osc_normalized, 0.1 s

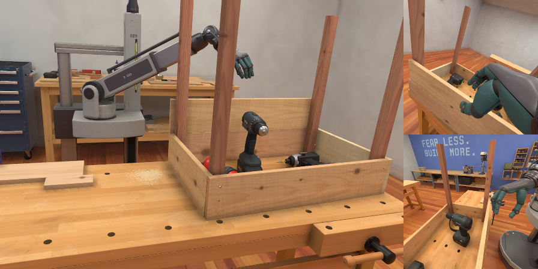R 465 595 361, 13 41 -90, 94 24 24, 43, tips 15 19 122, 21 77 123, 4 77 123, -13 77 120, -28 79 107. Camera 1711 -1 508, -91 30 -30, 30 95 7

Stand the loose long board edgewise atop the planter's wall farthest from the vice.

[-0.003, 0.000, 0.003, 0.000, 0.000, 0.000, 0.08, 0.000, 0.000, 0.000, 0.000, 0.000, 0.000, 0.000, 0.000, 0.000, 0.000, 0.000, 0.000, 0.000, 0.000, 0.000]
